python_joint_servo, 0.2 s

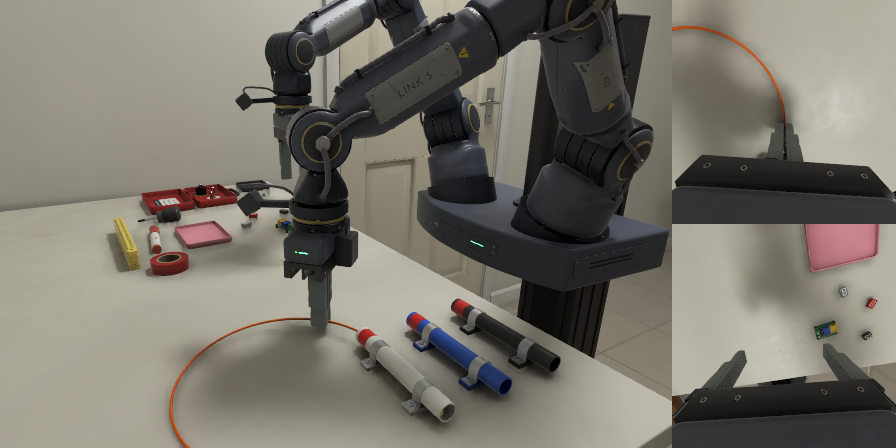R joints -30 39 -14 83 -11 65 24, 508 -77 132, 0 0 -100, 0 -100 0, 110. L joints 6 49 7 74 -30 60 -27, 579 238 23, 0 0 -100, -65 -76 0, 1. Torso joints 454. Camera 751 703 305, -37 -88 -31, -92 39 -1
right.servo_j([-0.523, 0.687, -0.247, 1.449, -0.194, 1.140, 0.413])
right.gripper.move(0.110)
left.servo_j([0.109, 0.855, 0.121, 1.294, -0.516, 1.040, -0.465])
left.gripper.move(0.001)
torso.move(0.454)

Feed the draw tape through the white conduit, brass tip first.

left.servo_j([0.150, 0.824, 0.148, 1.338, -0.541, 1.039, -0.615])
left.gripper.move(0.000)
